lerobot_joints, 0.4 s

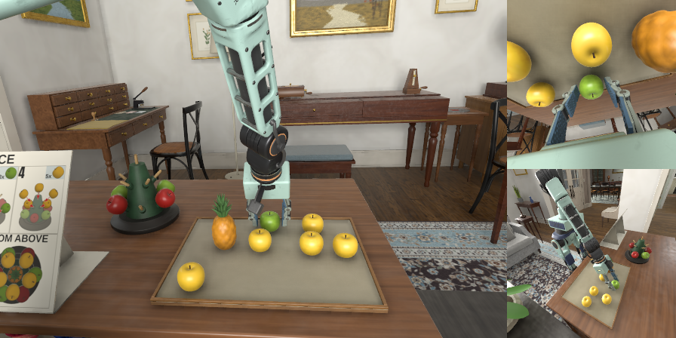R joints 52 64 26 89 -7 8 -41, 618 -289 44, 50 3 -86, -7 100 0, 60. Torso joints 423. Base. Camera -77 -361 417, 93 14 -33, 14 -99 -5
{"j1.pos": 51.8, "j2.pos": 63.6, "j3.pos": 25.8, "j4.pos": 89.4, "j5.pos": -6.8, "j6.pos": 8.1, "j7.pos": -41.4, "grip.pos": 43, "t1.pos": 422.8, "forward.pos": 0.0, "left.pos": 0.0, "turn_left.pos": 0.0}

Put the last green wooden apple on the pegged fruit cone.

{"j1.pos": 51.8, "j2.pos": 63.5, "j3.pos": 25.8, "j4.pos": 89.3, "j5.pos": -6.7, "j6.pos": 8.1, "j7.pos": -41.4, "grip.pos": 31, "t1.pos": 422.9, "forward.pos": 0.0, "left.pos": 0.0, "turn_left.pos": 0.0}
